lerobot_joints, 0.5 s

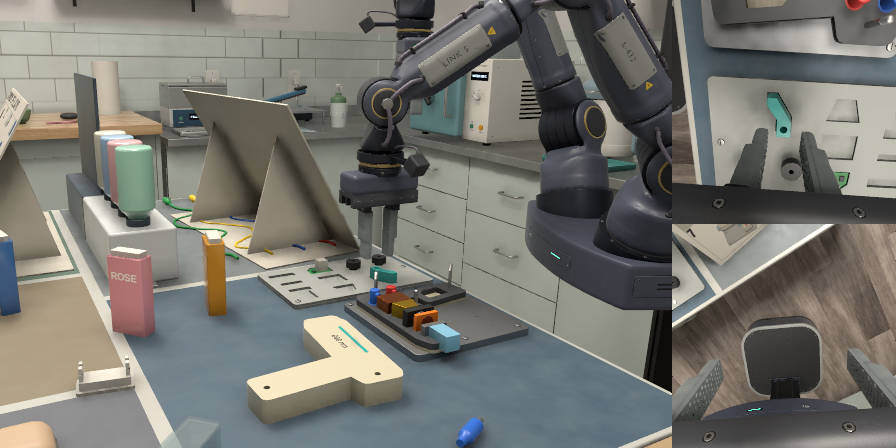R joints -29 27 6 80 -19 85 38, 444 -43 1102, 0 0 -100, 0 -100 0, 110. L joints -18 42 -27 85 -2 55 112, 533 231 905, 0 -1 -100, 92 40 0, 28. Torso joints 495. Base. Camera 652 1169 1195, -6 -96 -26, -100 5 2
{"right_j1.pos": -28.6, "right_j2.pos": 27.5, "right_j3.pos": 6.1, "right_j4.pos": 79.7, "right_j5.pos": -19.4, "right_j6.pos": 85.0, "right_j7.pos": 38.0, "right_grip.pos": 100, "left_j1.pos": -17.6, "left_j2.pos": 41.6, "left_j3.pos": -27.3, "left_j4.pos": 85.2, "left_j5.pos": -2.3, "left_j6.pos": 55.2, "left_j7.pos": 111.7, "left_grip.pos": 25, "t1.pos": 494.7, "forward.pos": 0.0, "left.pos": 0.0, "turn_left.pos": 0.0}

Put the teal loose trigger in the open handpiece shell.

{"right_j1.pos": -28.6, "right_j2.pos": 27.4, "right_j3.pos": 6.1, "right_j4.pos": 79.7, "right_j5.pos": -19.4, "right_j6.pos": 85.0, "right_j7.pos": 38.0, "right_grip.pos": 100, "left_j1.pos": -16.6, "left_j2.pos": 44.2, "left_j3.pos": -27.3, "left_j4.pos": 86.1, "left_j5.pos": -1.3, "left_j6.pos": 51.7, "left_j7.pos": 112.5, "left_grip.pos": 21, "t1.pos": 494.7, "forward.pos": 0.0, "left.pos": -0.1, "turn_left.pos": 0.0}
